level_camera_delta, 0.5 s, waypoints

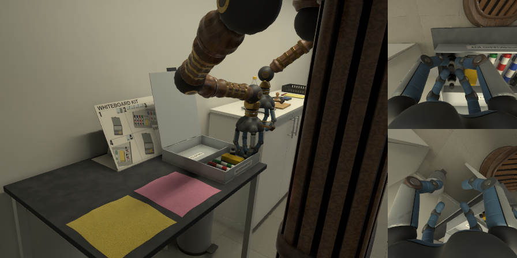R 380 433 1505, 0 100 0, -63 -1 -78, 70, tips 0 -45 179, 44 0 178, 0 44 179, -45 0 179. L 285 501 1292, 1 100 0, 12 0 -99, 27, tips 0 23 179, 23 -1 179, 0 -23 179, -24 0 179. Base. Camera 560, 2 30 95, 100 -6 0

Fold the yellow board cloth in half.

R494500492500500500507t500496500i505500500m500504500r496500500 L484471485500500500511t500508500i508501500m500493500r493500500 B500500500
